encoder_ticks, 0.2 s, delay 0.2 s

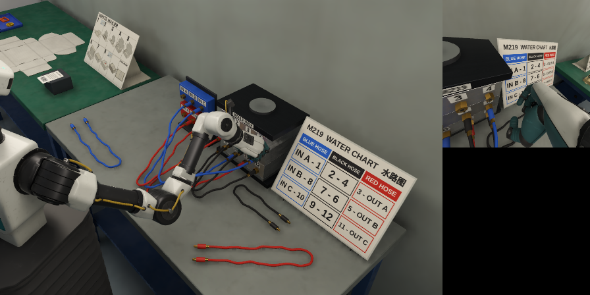R joints 40 30 88 0 -95 66, 569 -499 1052, 32 11 -94, 31 -95 0, 14, tips 17 26 106, 17 68 107, 6 43 75, -10 40 67, -21 39 59. Torso joints 363. Base. Camera -489 -908 2010, 69 35 -64, 46 -89 1
2505,2386,3047,2049,973,2802,14,17,26,106,17,68,107,6,43,75,-10,40,67,-21,39,59,363,0,0,2048

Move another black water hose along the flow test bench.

2506,2385,3047,2047,972,2801,15,17,26,106,17,67,108,6,44,75,-10,40,66,-21,39,59,363,-19,-58,2037
